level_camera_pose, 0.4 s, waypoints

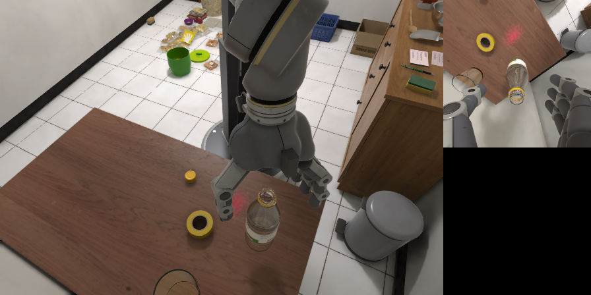R 62 402 211, 5 99 -16, 95 0 30, 125, tips 0 -75 176, 30 74 178, 0 74 178, -30 74 178. Camera 1552, -3 78 63, 100 4 0
R515600303505599484595500530125t500500500i500500500m500500500r500500500

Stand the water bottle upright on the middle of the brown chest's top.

R516601303505598483595500530126
